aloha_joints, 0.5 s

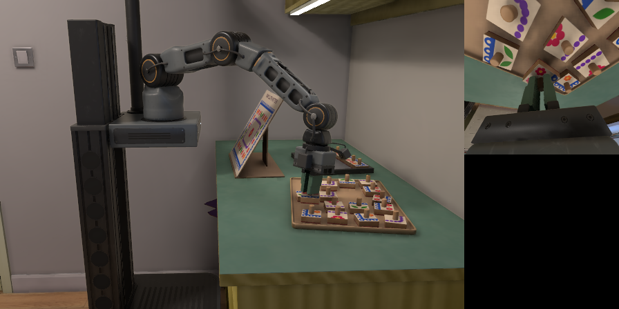R joints 42 71 55 -9 56 -72, 488 -414 65, -11 -8 -99, 58 -82 0, 11. Torso joints 587. Base. Camera 247 -1405 406, 4 97 -24, 100 -4 0
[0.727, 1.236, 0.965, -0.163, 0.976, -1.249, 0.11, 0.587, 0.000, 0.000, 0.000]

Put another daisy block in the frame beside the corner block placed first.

[0.592, 1.089, 1.141, -0.119, 1.016, -0.711, 0.00, 0.587, 0.000, 0.000, 0.001]
